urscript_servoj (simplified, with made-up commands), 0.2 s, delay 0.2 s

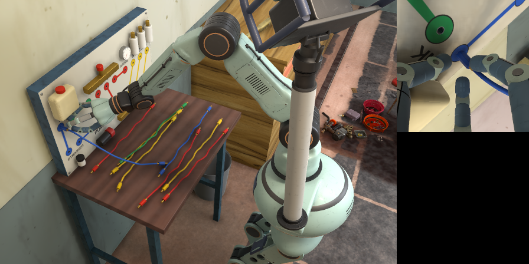R joints -14 32 103 -41 -35 -87, 660 264 1073, 74 58 -35, -67 65 -35, 23, tips 0 -23 148, 16 8 147, -16 9 147. Torso joints 289. Base. Camera -132 911 1948, 32 -64 -70, -89 -45 1
servoj([-0.2383, 0.5540, 1.7895, -0.7133, -0.6181, -1.5221])
rq_move(213)
set_thumb([0.000, -0.023, 0.148])
set_index([0.016, 0.008, 0.147])
set_middle([-0.016, 0.009, 0.147])
set_torso([0.289])
set_base([0.000, 0.000, 0.0000])

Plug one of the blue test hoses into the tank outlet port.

servoj([-0.2222, 0.4717, 1.8932, -0.7233, -0.6222, -1.5252])
rq_move(218)
set_thumb([0.000, -0.020, 0.148])
set_middle([-0.016, 0.008, 0.146])
set_base([0.000, 0.000, -0.0002])
